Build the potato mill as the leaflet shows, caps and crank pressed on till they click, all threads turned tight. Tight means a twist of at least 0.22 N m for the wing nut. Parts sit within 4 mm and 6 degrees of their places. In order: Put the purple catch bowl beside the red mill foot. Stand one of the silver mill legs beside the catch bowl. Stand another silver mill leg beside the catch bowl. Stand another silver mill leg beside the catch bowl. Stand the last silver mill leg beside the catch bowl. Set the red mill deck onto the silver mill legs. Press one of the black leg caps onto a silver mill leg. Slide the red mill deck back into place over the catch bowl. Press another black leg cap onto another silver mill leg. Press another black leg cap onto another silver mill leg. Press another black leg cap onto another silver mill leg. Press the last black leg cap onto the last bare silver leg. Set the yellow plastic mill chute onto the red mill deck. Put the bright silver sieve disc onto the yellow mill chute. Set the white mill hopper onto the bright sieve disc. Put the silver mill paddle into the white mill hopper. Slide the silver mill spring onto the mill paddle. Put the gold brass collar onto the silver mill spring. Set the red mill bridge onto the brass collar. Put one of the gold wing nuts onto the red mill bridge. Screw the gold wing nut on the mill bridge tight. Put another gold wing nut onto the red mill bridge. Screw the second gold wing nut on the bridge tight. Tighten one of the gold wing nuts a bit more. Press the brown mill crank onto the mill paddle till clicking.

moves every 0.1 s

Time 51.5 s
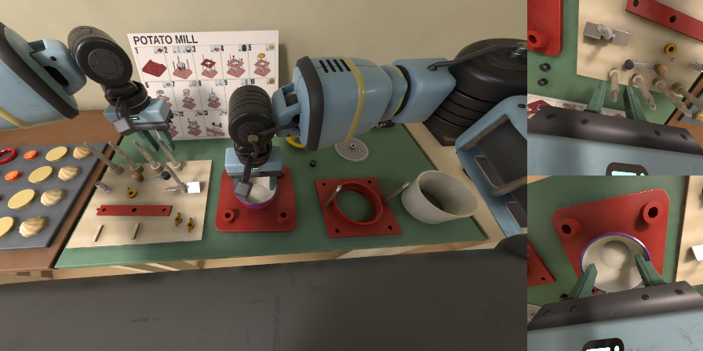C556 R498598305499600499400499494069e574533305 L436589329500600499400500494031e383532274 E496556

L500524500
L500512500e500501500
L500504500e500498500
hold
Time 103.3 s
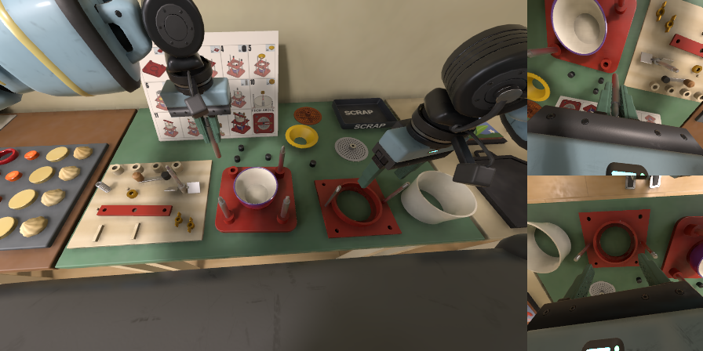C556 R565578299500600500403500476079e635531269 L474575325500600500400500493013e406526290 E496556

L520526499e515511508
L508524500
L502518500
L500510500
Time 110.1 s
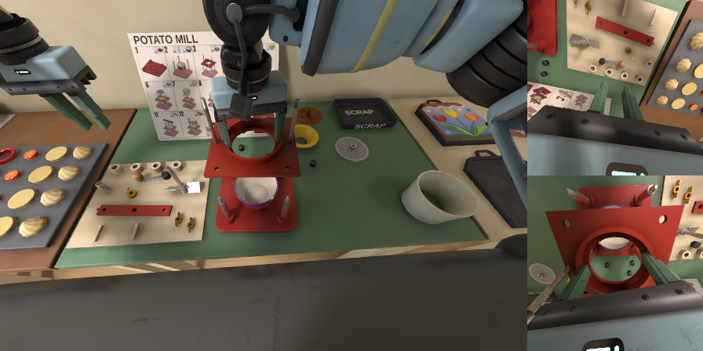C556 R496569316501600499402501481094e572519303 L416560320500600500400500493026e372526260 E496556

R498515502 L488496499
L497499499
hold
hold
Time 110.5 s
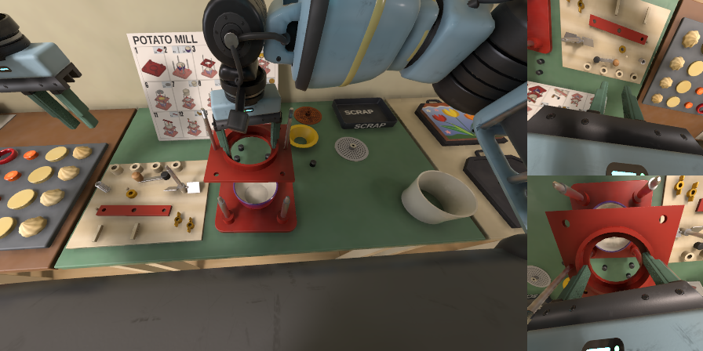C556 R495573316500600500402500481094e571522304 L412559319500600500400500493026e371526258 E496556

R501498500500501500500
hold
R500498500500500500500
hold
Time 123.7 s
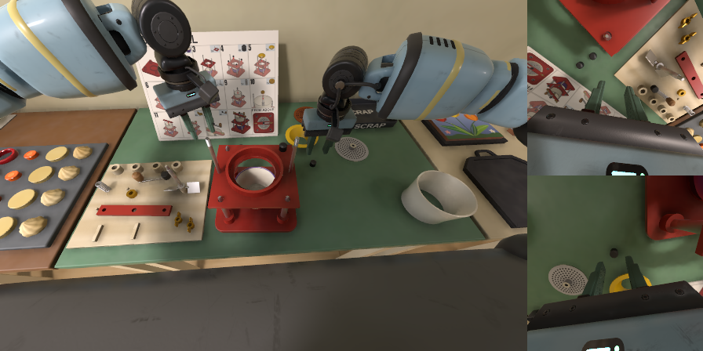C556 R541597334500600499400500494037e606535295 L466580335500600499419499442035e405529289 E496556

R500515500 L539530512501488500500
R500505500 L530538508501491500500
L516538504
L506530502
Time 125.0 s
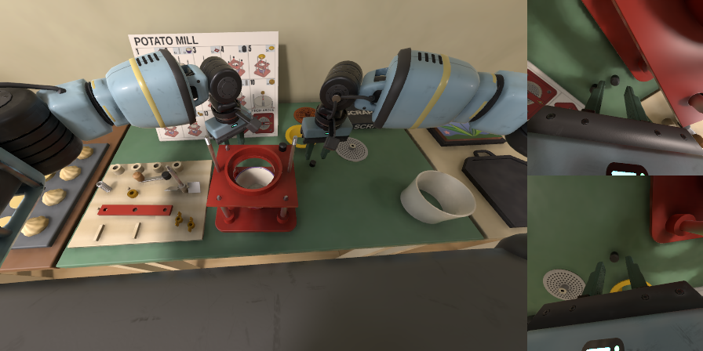C556 R541601334500600500400500494037e606537296 L480603341500600499423499436035e419541296 E496556

L498532503
L499530504
hold
hold
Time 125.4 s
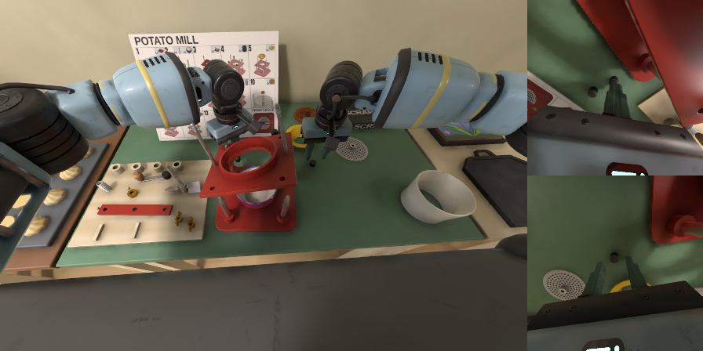C556 R541601334500600500400500494037e606537296 L480605341498600496422496438000e421542296 E496556

hold
hold
hold
hold
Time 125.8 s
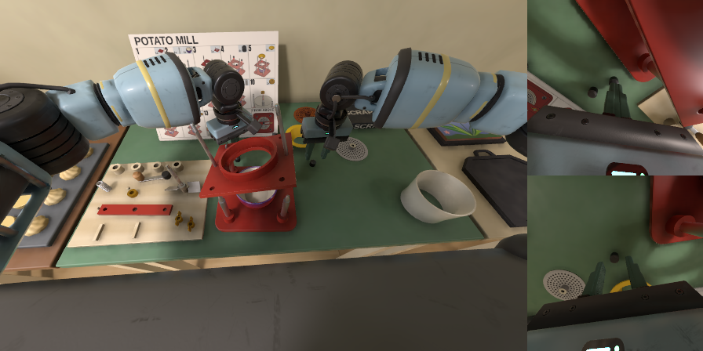C556 R541601334500600500400500493037e606537297 L480605341498600496422496438000e421542296 E496556

hold
hold
hold
hold
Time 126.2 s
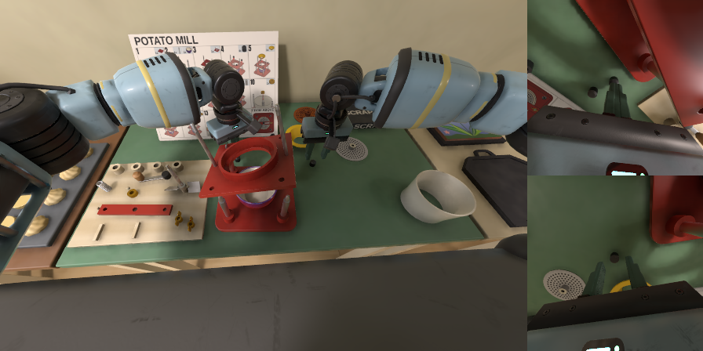C556 R541601334500600500400500493037e606537296 L480605341498600496422496438000e421542296 E496556

hold
hold
hold
L500521504
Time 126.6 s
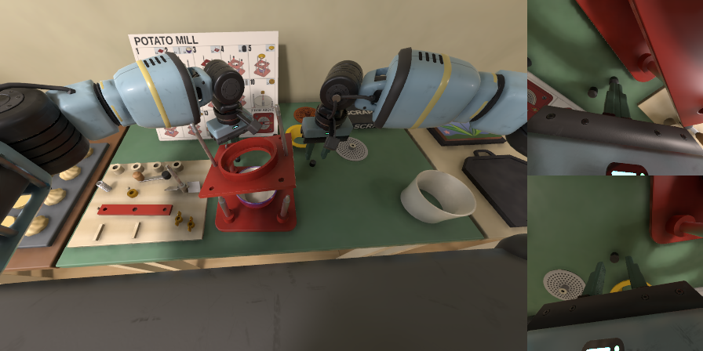C556 R541601334500600500400500494037e606537296 L480605341498600496422496438000e421542296 E496556

L500518504
L500516504
L499514503
L499512503
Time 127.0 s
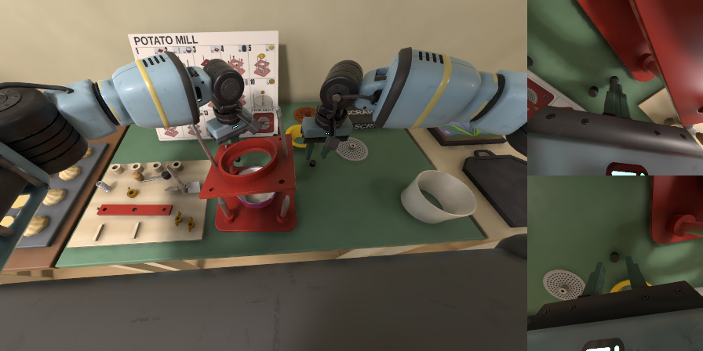C556 R541601334500600500400500494037e606537296 L480604341498600497422497438000e420542296 E496556

L499511503
L500510503
hold
L499510502
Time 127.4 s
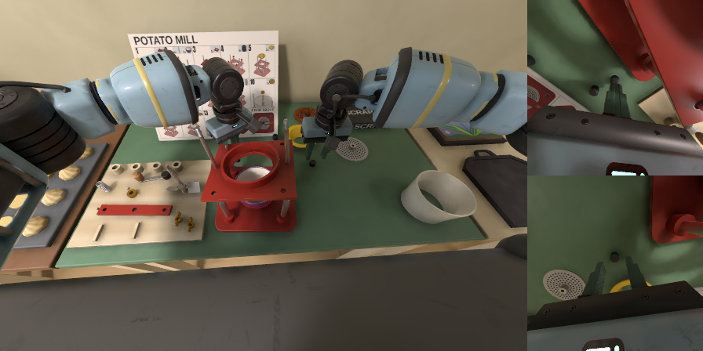C556 R541601334500600500400500493037e606537296 L480603341499600498422498438000e420541296 E496556

L499509502
hold
L499508502
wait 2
L499507502
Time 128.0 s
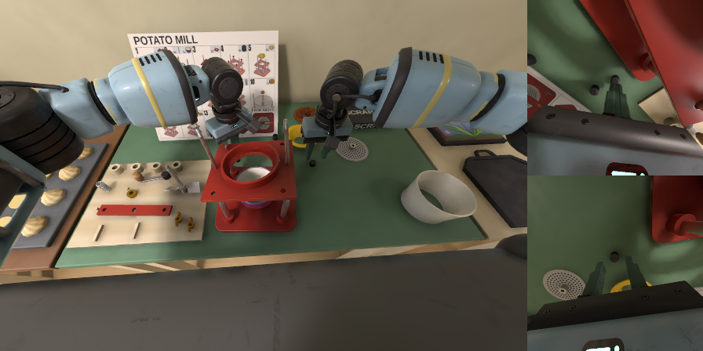C556 R541601334500600500400500494037e606537296 L480603341499600498422498437000e419541295 E496556

L499505502502500499510
L499503502502500499508
L500502501502500498508
L500500501
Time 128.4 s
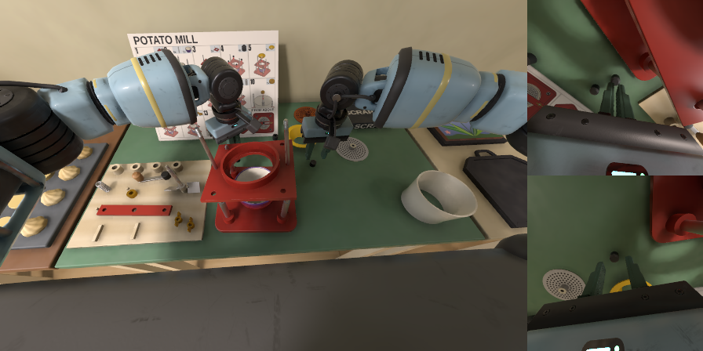C556 R541601334500600500400500494037e606537296 L480603341500600499422499437008e419541295 E496556

L499499501501500499516
L500496501
L501494500501500500512
L500492500
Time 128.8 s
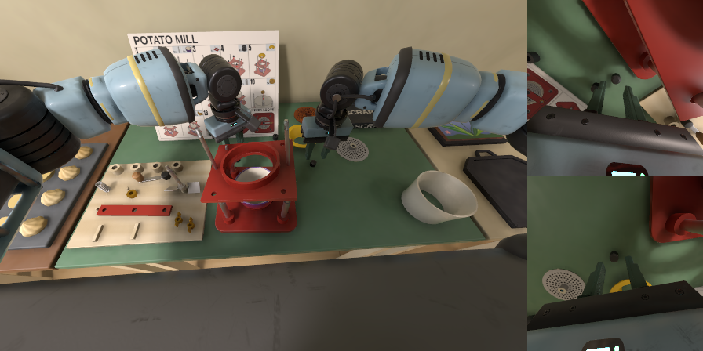C556 R541601334500600500400500494037e607537295 L480602341500600500422500437036e418540295 E496556

L500490500
L500490500
L500491500
L500495500
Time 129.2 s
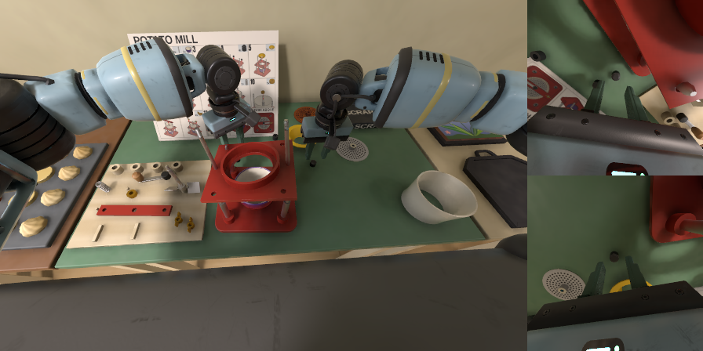C556 R541601334500600500400500494037e607537296 L480597341500600500422500437036e418538295 E496556

hold
hold
R499488500500500499503 L486499499
R498473500499501499507 L471498498e477496493
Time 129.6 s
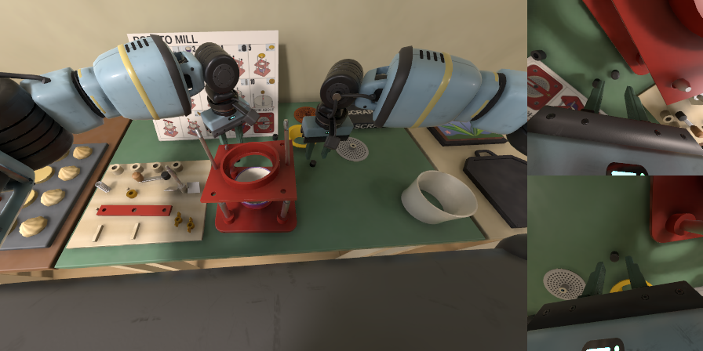C556 R541599334500600500400500494040e606536295 L477597341500600500422500437036e416538294 E496556

R495460500 L458496498e467494488
R496453500499501499505 L451496497e462496484
R497449499 L448496497e461498481
R496448500499501499505 L447495498e464498480
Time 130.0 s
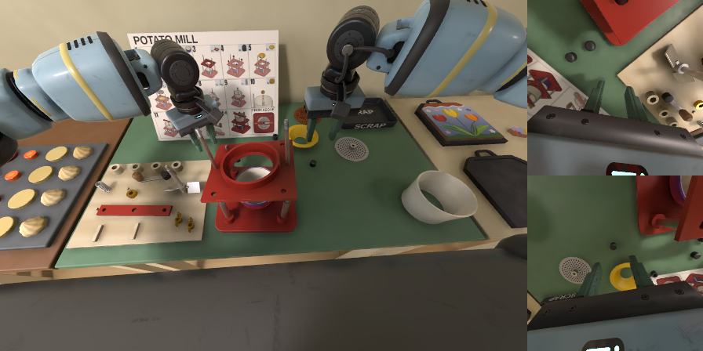C556 R539579334501600499400501495049e605527296 L457595340500600501422500437036e400536288 E496556

R496449500499501498500 L447495498e467497479
R495450499499501498506 L447496497
R489452496498501499500 L448496497
R481456491498501498506 L450496497
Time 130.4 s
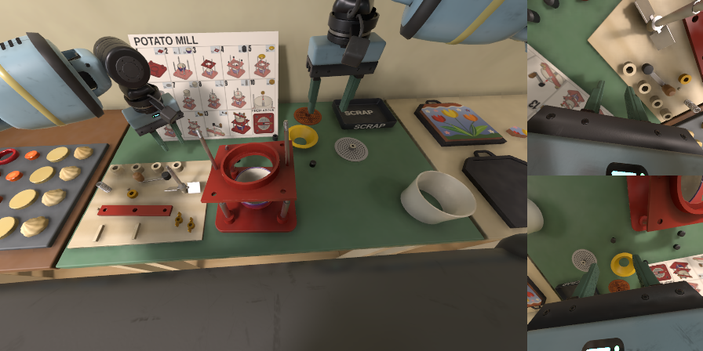C556 R536558333503600497400503496060e599516296 L434593339500600500422500437036e386536278 E496556

R470465486498502497500e470469500 L458496498
R462477482497503497504e465470500 L470498499e487498487
R458487479497503497500 L485499500500500500500
R456493478497502497505 L496499501
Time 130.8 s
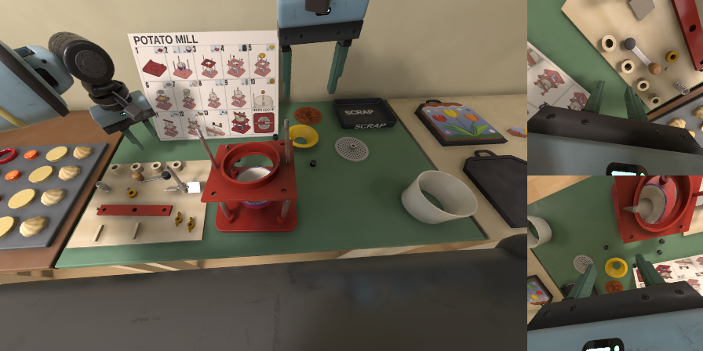C556 R521546325508599493400508499070e585505297 L420591338500600500422500437036e380535272 E496556

R455498478497502497500 L500501500
R454499477498502497503
R455503476498502497500e459494499
R459507477498502498500
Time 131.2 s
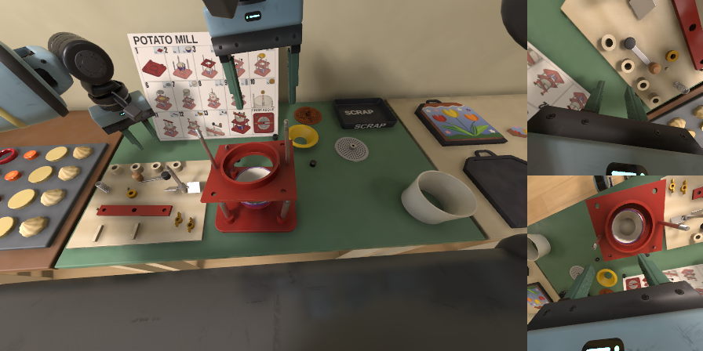C556 R501545315513599488401513502078e566502298 L420592338500600500422500437036e380535272 E496556

R470512481
R482514487
R492510494500500500500
R497504498
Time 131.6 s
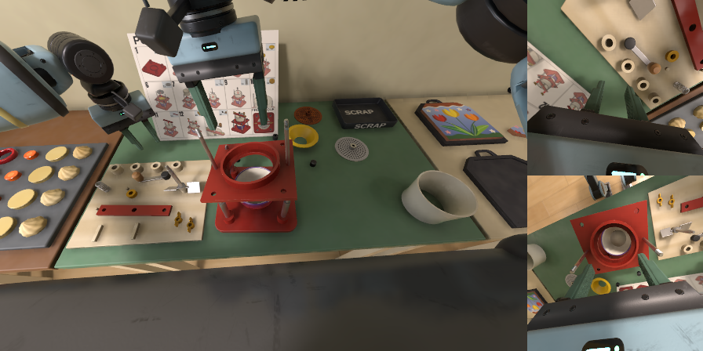C556 R492550309514598487401514503078e558504298 L420591338500600500422500437036e380535272 E496556

hold
hold
hold
R504513498499501501500
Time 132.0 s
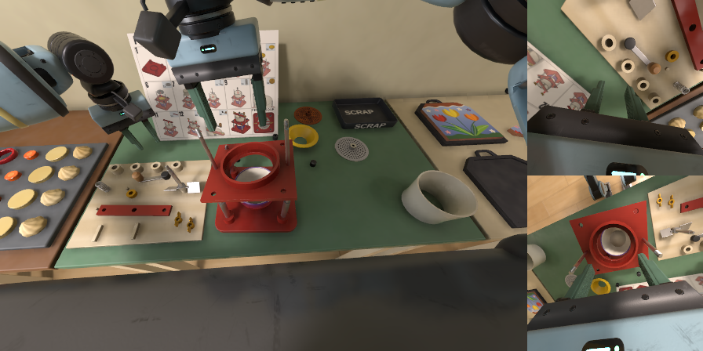C556 R492551309514598487401514503078e558504298 L420591338500600500422500437036e380535272 E496556

R507527496
R508540494499501501500
R506546494e510519508
R505542494e508516506
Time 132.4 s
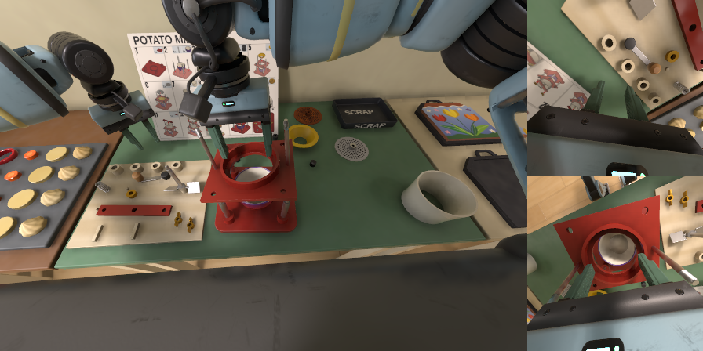C556 R495568306513598486401513504078e563511301 L420591338500600500422500437036e380535272 E496556

R504529495500500500518e504511504
R502516497
hold
hold
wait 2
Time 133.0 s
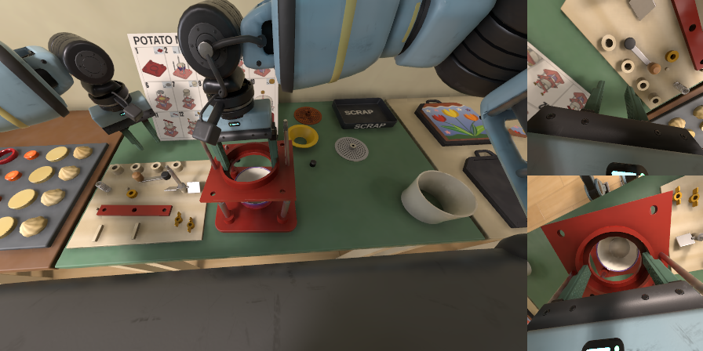C556 R495574305513598486401513504093e564514302 L420592338500600500422500437036e380535272 E496556

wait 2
R500498500
R500497501500499500500
R502496501500497501500
R504496502501495502500
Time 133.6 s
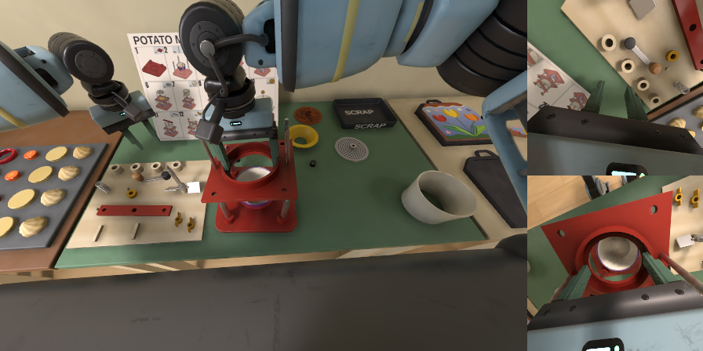C556 R496574305512598486401512501093e565514302 L420592338500600500422500437036e380535272 E496556

R503497501501496502500
hold
R500498500
hold
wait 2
